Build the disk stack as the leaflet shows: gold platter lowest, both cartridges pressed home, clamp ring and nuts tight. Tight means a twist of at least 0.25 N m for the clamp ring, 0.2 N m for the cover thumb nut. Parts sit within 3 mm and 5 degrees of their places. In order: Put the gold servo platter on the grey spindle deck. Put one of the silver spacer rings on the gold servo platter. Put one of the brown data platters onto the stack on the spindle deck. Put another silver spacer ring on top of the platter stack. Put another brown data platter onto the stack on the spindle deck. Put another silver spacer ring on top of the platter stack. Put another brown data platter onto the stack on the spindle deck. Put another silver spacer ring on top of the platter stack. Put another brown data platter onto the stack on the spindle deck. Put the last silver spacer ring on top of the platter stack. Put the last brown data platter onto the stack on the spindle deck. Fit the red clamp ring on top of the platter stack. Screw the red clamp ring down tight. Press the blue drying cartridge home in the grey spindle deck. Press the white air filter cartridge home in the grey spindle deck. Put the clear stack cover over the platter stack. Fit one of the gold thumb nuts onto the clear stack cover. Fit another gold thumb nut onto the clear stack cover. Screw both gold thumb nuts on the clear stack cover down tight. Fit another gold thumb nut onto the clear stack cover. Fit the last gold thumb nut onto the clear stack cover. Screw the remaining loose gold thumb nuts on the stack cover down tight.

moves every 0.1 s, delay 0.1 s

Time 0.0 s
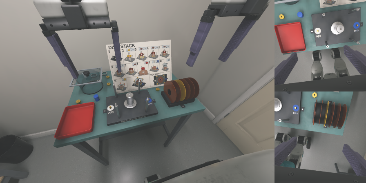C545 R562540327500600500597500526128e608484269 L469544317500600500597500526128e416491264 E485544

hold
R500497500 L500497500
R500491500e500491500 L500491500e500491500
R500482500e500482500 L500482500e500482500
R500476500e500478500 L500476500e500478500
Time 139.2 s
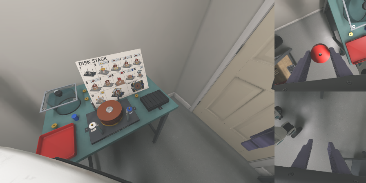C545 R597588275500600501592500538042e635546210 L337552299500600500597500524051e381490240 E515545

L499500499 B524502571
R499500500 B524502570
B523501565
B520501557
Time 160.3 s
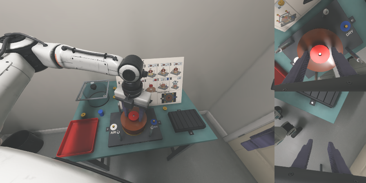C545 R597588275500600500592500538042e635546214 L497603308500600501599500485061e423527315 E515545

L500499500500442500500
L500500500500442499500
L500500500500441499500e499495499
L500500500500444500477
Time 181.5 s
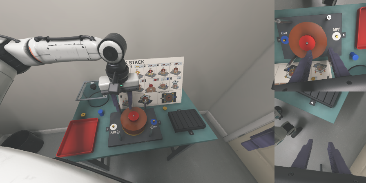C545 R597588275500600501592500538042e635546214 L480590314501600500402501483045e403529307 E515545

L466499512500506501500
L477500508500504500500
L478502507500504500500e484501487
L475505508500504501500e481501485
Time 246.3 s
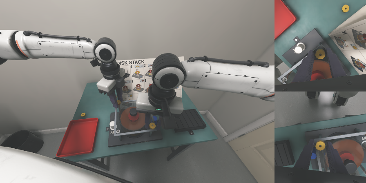C545 R517596293500600500400500507035e591533280 L476596324500600500530500595035e404520306 E515545

R500500500500490500500 L500500500500490500500
hold
hold
hold
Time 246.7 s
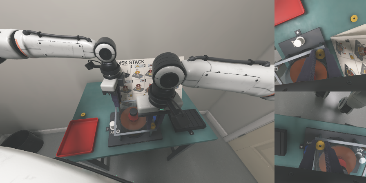C545 R517596293500600500401500487023e591533280 L476596324500600500509500600024e404520306 E515545

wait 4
L500501500
hold
hold
R500500500500518500500 L500501500500518500500e500499500
R500501500500537500500 L500501500500537500500
R500501500500548500500 L500501499500548500500
R500500500500554500500 L500501499500554500500e498503500
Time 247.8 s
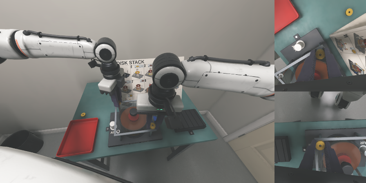C545 R517596293500600500403500523023e591533280 L476597324500600500544500590023e404521307 E515545

R500500500500556500500 L500501499500557500500
R500501500500557500500 L500501499499557500500
R500501500500557500500e501493499 L500501499499557500500
R500501500500557500500 L500501499499557500500
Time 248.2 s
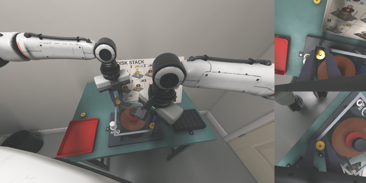C545 R517596293500600500452500588023e591531280 L476597324500600500596500527023e404523307 E515545

R500501500500557500500 L500501499499557500500e499501500
R500500500500557500500 L500501499499557500500
R500500500500557500500 L500501499499557500500
R500500500500557500500 L500501499499557500500
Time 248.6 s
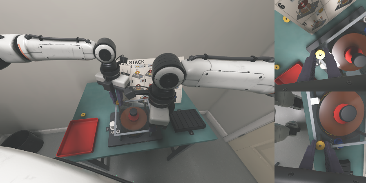C545 R517596293500600500535500594023e591529280 L476597324500600501583500444023e403524307 E515545

R500501500500557500500e500493499 L500501499499557500500e501504501
R500501500500557500500 L500501499499557500500
R500500500500557500500 L500501499499557500500
R500500500500557500500 L500501499499557501500e500502501
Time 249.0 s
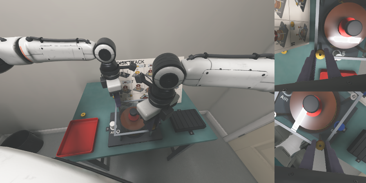C545 R517596293500600500594500535023e591526280 L476597324500600500512500401023e403526307 E515545

R500500500500557500500 L500501499500557501500
R500500500500557500500e498491499 L500501499500557500500
R500500500500557500500 L500501499499557500500
R500501500500557500500 L500501499499557500500e499502500
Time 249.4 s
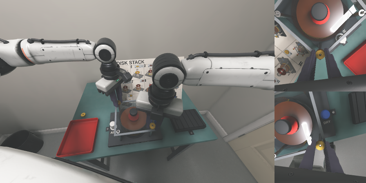C545 R517596293500600500588500452023e590523279 L476597324500600500433500426023e403528307 E515545

R500500500500557500500 L500501499499557500500
R500500500500554500512e499490498 L500501499499555500512
R500500500500539500500 L500501499499540500500
R500500500500522500500 L500501499500522500500
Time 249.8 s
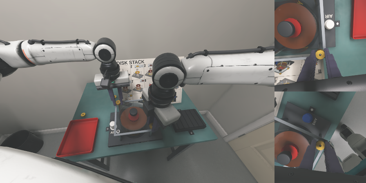C545 R517596293500600500526500403024e590520278 L476597324500600500400500498023e403529307 E515545

R501500500500509500500 L500500500500509500500
hold
R500500500500500500500
hold
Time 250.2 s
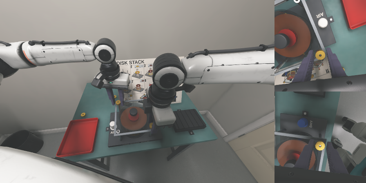C545 R517596293500600500513500401035e590519278 L476597324500600500401500511035e403529307 E515545

hold
hold
R500500500500483500500 L500500500500483500500
R500500500500464500500 L500500500500464500500e502495500
R500501501500453500500 L500500500500453500500
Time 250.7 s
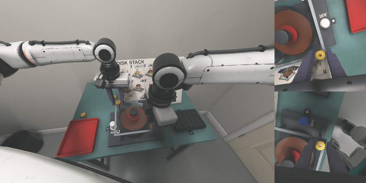C545 R517596293500600500538500408035e590521279 L476597324500600500401500484035e403528307 E515545

R500500501500448500500 L500500501500448500500
R500500500500445500500e501506501 L500501500500445500500
R500500500500444500500 L500500500500444500500
R500500500500444500500 L500500500500444500500e500494499
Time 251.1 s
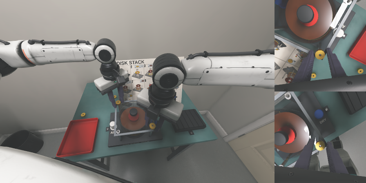C545 R517596293500600500593500464035e591524279 L476597324500600500443500418035e403528307 E515545

R500500500500445500500 L500500500500445501500
R500500500500445500500 L500500500500445501500
R500500500500444500500e499504501 L500500500500444500500
R500500500500444500500 L500500500500444500500
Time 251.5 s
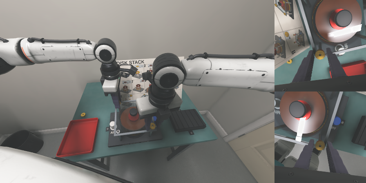C545 R517596293500600500589500545035e591527280 L476597324500600500523500403035e403526307 E515545

R500500500500444500500 L500500500500445500500e500494499
R500501500500445500500 L500500500500445500500
R500500500501445500500 L500499500500444500500
R500500500501444500500e500503500 L500500500500444500500e502496500
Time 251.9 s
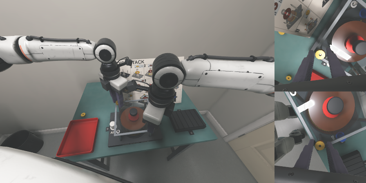C545 R517596293500600500526500596035e591530280 L476597324500600500588500452035e403524307 E515545

R500500500500444500500 L500500500500444500500
R500500500500445500500 L500500500500445500500
R500500500500445500500 L500500500500445500500e500495499
R500500500500444500500 L500500500500444500500
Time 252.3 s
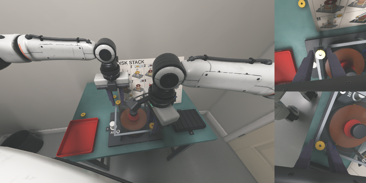C545 R517596293500600500446500584035e591532280 L476597324500600500594500533035e404522307 E515545

R500500500500447500465e501502500 L500500500500447500465
R500500500500462500500 L500500500500462500500
R500500500500478500500 L500500500500479500500
R500500500500490500500 L500500500500491500500
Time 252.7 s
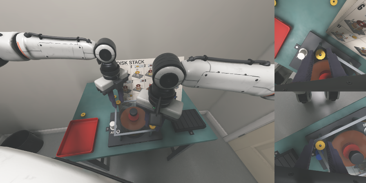C545 R517596293500600500409500540035e591533280 L476597324500600500561500579027e404522306 E515545

L500500500500497500500
hold
hold
hold
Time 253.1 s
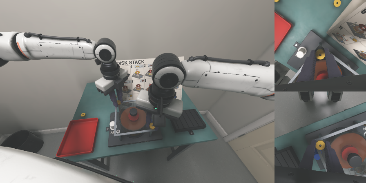C545 R517596293500600500407500538024e591533280 L476597324500600500559500581024e404522306 E515545

hold
R500500500500518500500 L500500499500517500500
R500501500500536500500 L500500499500536500500e500500500
R500501500500547500500 L500500499500547500500
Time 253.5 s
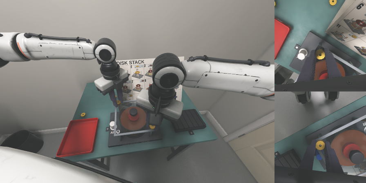C545 R517596293500600500416500554023e591533280 L476597324500600500572500569023e404522306 E515545

R500500500500552500500e501493499 L500500499500552500500
R500500500500554500500 L500500499500555500500
R500501500500555500500 L500500499500556500500e499502500
R500500500500555500500 L500500499500555500500
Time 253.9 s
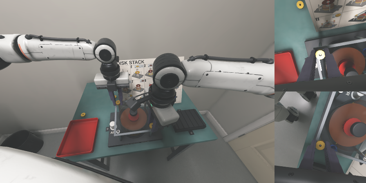C545 R517596293500600500488500599023e591530280 L476597324500600500599500488023e404523307 E515545

R500500500500555500500 L500500499500555500500
R500500500500556500500 L500500499499556500500
R500500501500553500500e499493500 L500500499499553500500e500502500
R500500501500540500500 L500500499500540500500
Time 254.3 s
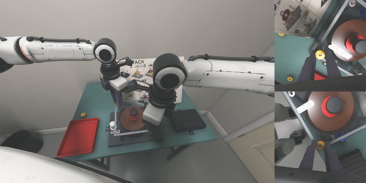C545 R517596293500600500557500582023e591529280 L476597324500600500566500425023e403525307 E515545

R500500501500527500500 L500500499500527500500
R500500501500520500500 L500500499500520500500
R500500501500519500500 L500500499500519500500
R500500501500520500500 L500500499500519500500
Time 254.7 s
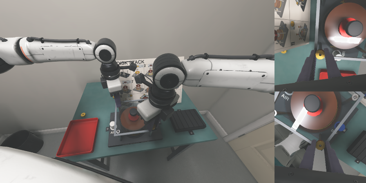C545 R517596293500600500585500553023e591527280 L476597324500600500531500405023e403526307 E515545

R500500501500519500500 L500500499500518500500
R500500501500514500500 L500500499499514500500
R500500501500509500500 L500500499499509500500
R500500501500508500500 L500500499500507500500
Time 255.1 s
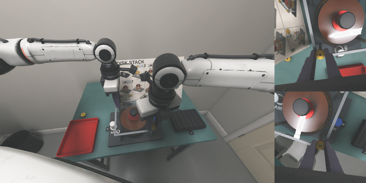C545 R517596293500600500595500532023e591527280 L476597324500600500508500400023e403527307 E515545

R500500500500498500500 L500500500500499500500
L500500500500496500500
hold
R500500500500499500500
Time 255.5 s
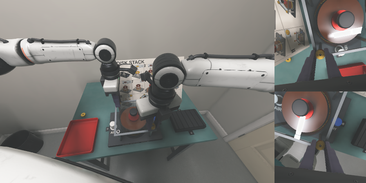C545 R517596293500600500595500532023e591527280 L476597324500600500508500400023e403527307 E515545

hold
L500500500500501500500
L500500500500509500500
L500500500500517500500
L500500500500520500500
L500500500500519500500
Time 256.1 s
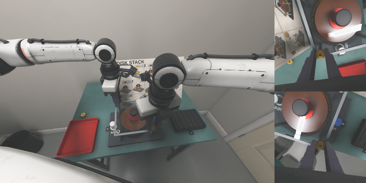C545 R517596293500600500595500532023e591527280 L476597324500600500496500400023e403527307 E515545

L500500500500514500500
L500500500500510500500
L500500500500509500500
R500500500500500500500 L500500500500500500500
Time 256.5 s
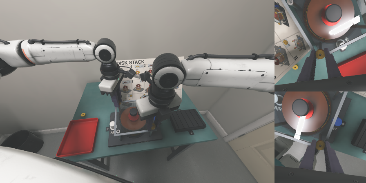C545 R517596293500600500595500532023e591527280 L476597324500600500475500403023e403528307 E515545

hold
hold
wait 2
R500500500500502500500 L500500500500501500500
R500500500500510500500 L500500500500509500500
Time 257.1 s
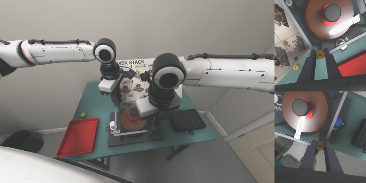C545 R517596293500600500595500532023e591527280 L476597324500600500476500403023e403528307 E515545

R500500500500519500500 L500500500500518500500
R500500500500523500500 L500500500500523500500
R500500500500522500500 L500500500500523500500
R500500500500520500500 L500500500500520500500
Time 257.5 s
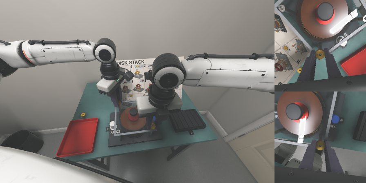C545 R517596293500600500600500508023e591527280 L476597324500600500454500411023e403529307 E515545

R500500500500517500500 L500500500500517500500
R500500500500511500500 L500500500500511500500
hold
hold
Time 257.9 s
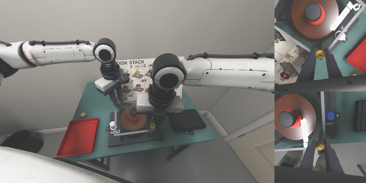C545 R517596293500600500600500491024e591526280 L476597324500600500439500421024e403529307 E515545

R500500500500502500512 L500500500500502500512
hold
hold
hold
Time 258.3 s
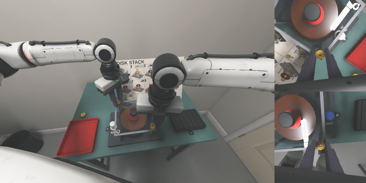C545 R517596293500600500600500490027e591526280 L476597324500600500438500422036e403529307 E515545

hold
hold
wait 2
R500499501500500500506 L500499500
R501494501 L500493500500499500500
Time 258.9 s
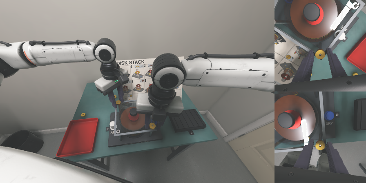C545 R517596293500600500599500489036e591526280 L476597324500600500437500422036e403529308 E515545

R503487502 L498487500500498500506e499491498
R511480508 L492483500500492500500
R522476515 L487483500500486500500
R534480524 L485490500500485500500
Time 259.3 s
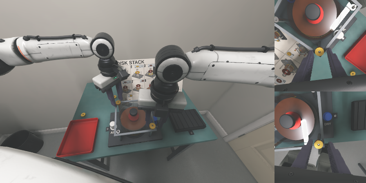C545 R520590295500600500599500489042e594523277 L474591324500600500444500417043e400526305 E515545

R543487531 L485499500500485500500
R548491534e523498484 L480506500500479500500
R549492534 L475510500499474500500
R548492534 L478509500499478500500
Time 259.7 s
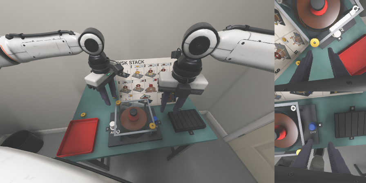C545 R539584309499600499599501489042e605523270 L466591324500600500470500405042e393528300 E515545

R547493534 L483508500500483501500
R544493531 L479512500500479501500
R537494527 L472516500500472500500
R525495519 L470515499500471500500
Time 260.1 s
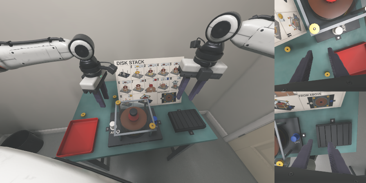C545 R557581321499600499599501489042e608524267 L458595324500600500498500400042e388530296 E515545

R515497511 L473513500500474500500e483504481
R508499505 L478512500500477500500
L479511500500478501500
L472515500500471501500
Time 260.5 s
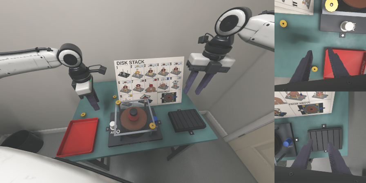C545 R565579327500600500599500489042e609524267 L446601324501600500537500407042e380533288 E515545

L463520500500463500500
L457523500500457500500
L457524500500457500500
L464526500500463500500
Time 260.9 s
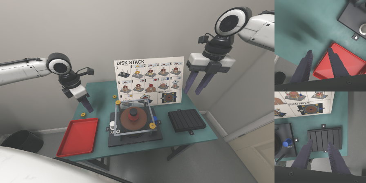C545 R565579327500600500599500489042e609524267 L429611324500600500584500446042e371538274 E515545

L472526500500472500500
L484522500500484501500
L493517500500493501500
L499509500
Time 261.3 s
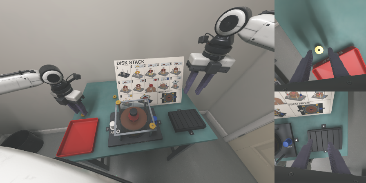C545 R565579327500600500599500489042e609524267 L419621324500600500598500479042e369539270 E515545

hold
hold
hold
L500504501
L500508501500501500500
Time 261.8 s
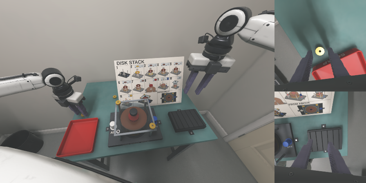C545 R565579327500600500599500489042e609524267 L419622324500600500598500479042e369539270 E515545

L500510501
L500509502500501500460
L500505501500501500460
L500501500500500500460
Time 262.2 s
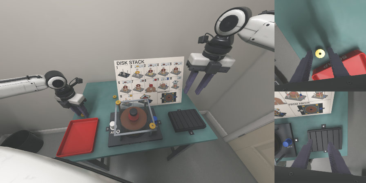C545 R565579327500600500599500489042e609524267 L419626325500600500598500478042e370540271 E515545

L500500500501500500466
hold
hold
hold
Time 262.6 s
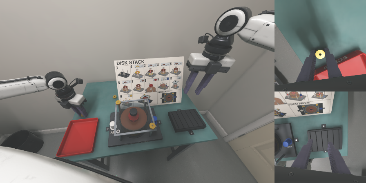C545 R565579327500600500599500489042e609524267 L419627325500600501597500478025e370540271 E515545

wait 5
L500499500
L501493500
L503485500
L510474498
L519464495
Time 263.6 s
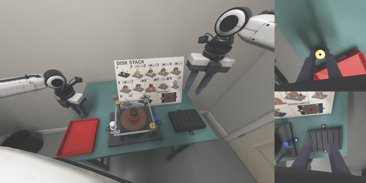C545 R565579327500600500599500489042e609524267 L420622325500600501598500478025e370539270 E515545

L531459493499500500500
L540459491e512489523
L545461491e516485529
L545462491e519484531
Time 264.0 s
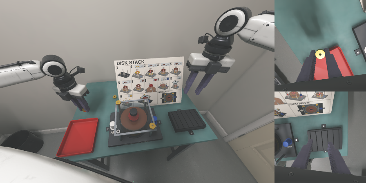C545 R565580327500600500599500489042e609524267 L434605321500600501598500478025e374535279 E515545

L541465491e520486529
L536470492e520484525
L525479494
L515487497
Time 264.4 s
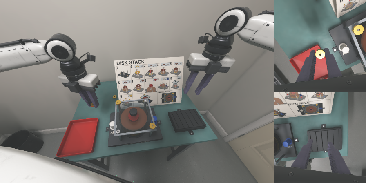C545 R565579327500600500599500489042e609524267 L451590318499600500598501478025e382528290 E515545

L507494498
hold
hold
hold
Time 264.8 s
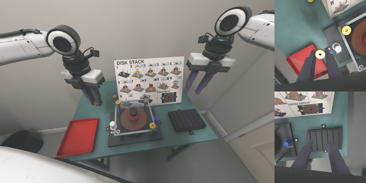C545 R565579327500600500599500489042e609524267 L454587317500600500598500478025e383527291 E515545

B500500503
B500500512
B501500524
R499500501 B501500537
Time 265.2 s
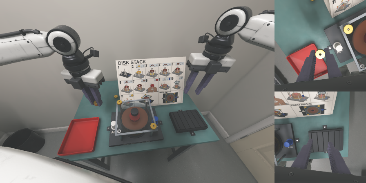C545 R565579327500600500599500489042e608524267 L454588317500600500598500478025e383527291 E515545

R498500501 B501500548
L499500500 B501500558
B502500565
L499500500 B502500571
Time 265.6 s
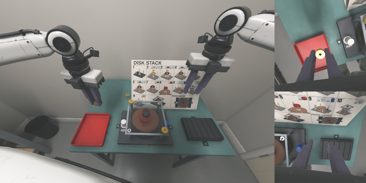C545 R564579327500600500599500489042e608524268 L453588317500600500598500478025e383527291 E515545

R500500501 B502500575
B502500576
B502500574
B502500571
